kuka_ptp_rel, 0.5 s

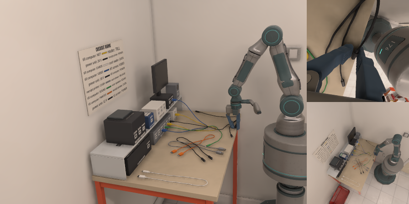R joints -4 11 143 0 29 -92, 333 21 825, -5 0 -100, -99 -11 5, 14. Torso joints 79. Base. Camera -34 1744 1594, 46 -83 -31, -88 -46 -8

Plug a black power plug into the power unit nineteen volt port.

PTP_REL {A1 1.78, A2 0.45, A3 0.03, A4 -0.28, A5 -0.50, A6 -1.58}
GRIP(11.4)
